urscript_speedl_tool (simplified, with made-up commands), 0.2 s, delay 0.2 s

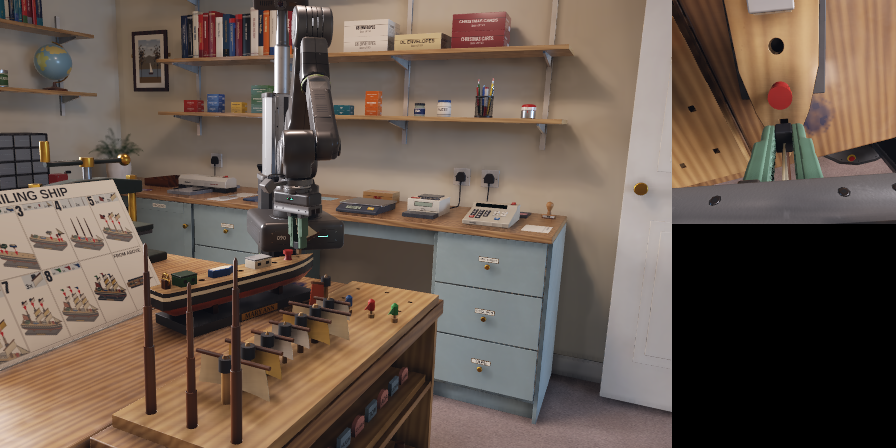R -81 280 1285, 3 100 4, -77 0 64, 15. Base. Camera 403, 0 18 98, 100 -3 0

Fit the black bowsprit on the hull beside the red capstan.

speedl(in_tool([-0.001, 0.002, 0.022, 0.00, 0.00, 0.00]), a=5)
rq_move(235)
set_base([0.000, 0.000, 0.00])
